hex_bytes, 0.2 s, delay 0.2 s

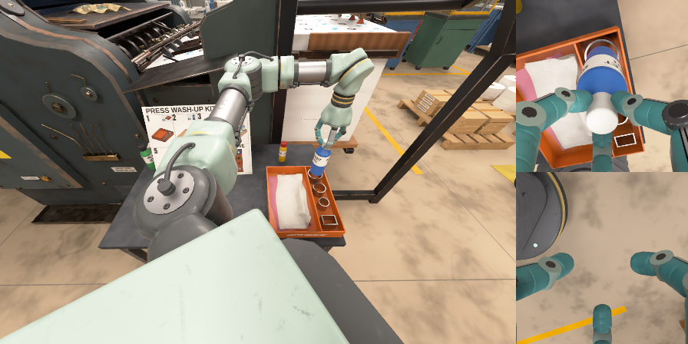R 418 399 -243, 1 100 -1, 58 -1 -82, 55, tips 0 -35 146, 31 18 146, -31 18 146. L 244 396 491, 0 100 0, 96 0 26, 18, tips 0 17 146, 15 -9 146, -15 -8 146. Base. Head 60 48. Camera 601, 0 75 67, 100 0 0

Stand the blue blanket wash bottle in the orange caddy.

8008008008008008009CD8008008008008008008008008008048028387FC81B7FFD1C800800800800800800800800800800800800800800
